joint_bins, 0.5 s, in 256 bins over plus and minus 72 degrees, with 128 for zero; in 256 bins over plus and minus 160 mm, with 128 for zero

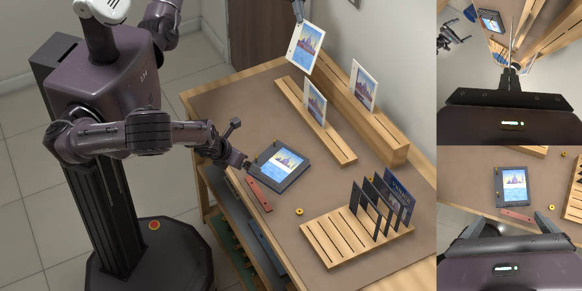R joints 123 6 -132 122 -18 -14 -56, 383 102 153, 25 51 -83, 94 -31 9, 110. L joints 25 113 -62 69 11 84 108, 378 616 309, 50 -68 -55, 53 73 -42, 2. Torso joints 765. Base. Camera 874 -925 1498, -32 59 -74, 90 42 -6

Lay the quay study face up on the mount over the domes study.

128 128 128 128 128 128 128 255 158 126 105 162 115 112 144 1 128 128 128 128
